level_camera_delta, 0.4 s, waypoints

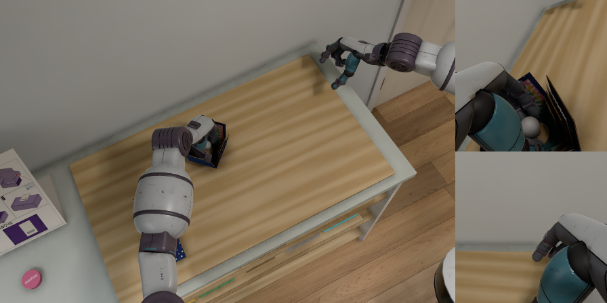R 214 1203 854, -55 82 -15, -27 0 96, 54, tips 22 7 153, 21 109 155, 9 54 93. L -181 1284 653, 0 100 -1, -34 -1 -94, 34, tips 21 -30 154, 34 -85 154, 9 -85 155. Base. Camera 1342, -8 90 44, 100 9 0

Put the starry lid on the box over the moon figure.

R500500499500500500501t500500500i500500500m500500500 L500410501500500500501t500500500i500499500m500499499 B500500500
